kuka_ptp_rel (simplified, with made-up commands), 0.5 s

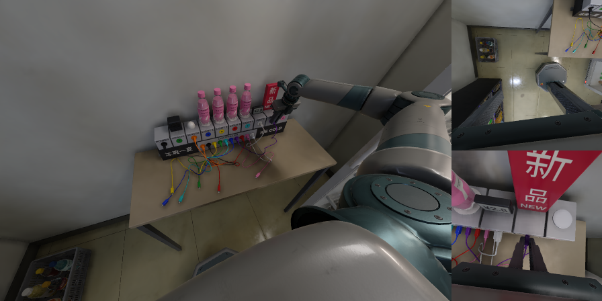R joints 69 76 -78 95 75 -65 30, 609 -586 138, 32 -5 -95, -15 -99 0, 13. L joints -4 122 21 105 -50 100 -154, 406 475 505, -12 -4 -99, 3 -100 3, 128. Torso joints 813. Base. Head -27 50. Camera 123 -35 684, 58 -29 -76, -45 -89 0

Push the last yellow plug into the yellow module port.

R: PTP_REL {A1 0.57, A2 1.07, A3 0.44, A4 1.79, A5 0.22, A6 -1.27, A7 0.54}
R: GRIP(26.8)
L: PTP_REL {A1 0.07, A2 -0.02, A3 -0.01, A4 0.05, A5 0.00, A6 0.02, A7 0.04}
SET_base({forward -0.3, left 0.1, turn_left -0.03})
